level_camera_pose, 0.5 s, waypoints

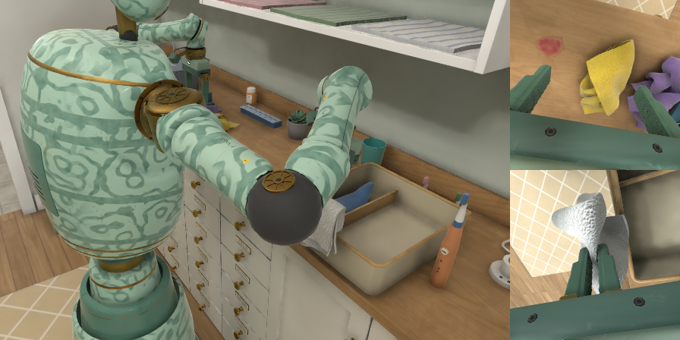R 140 421 643, -10 99 -7, 83 12 54, 9. L -183 438 1285, 0 100 0, -58 0 82, 100. Base. Camera 600, 2 49 87, 100 -3 0
R535605411490599493583512554009 L454609571500600500442500582100 B500500500

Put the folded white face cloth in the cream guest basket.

R539610405487599490580516557005
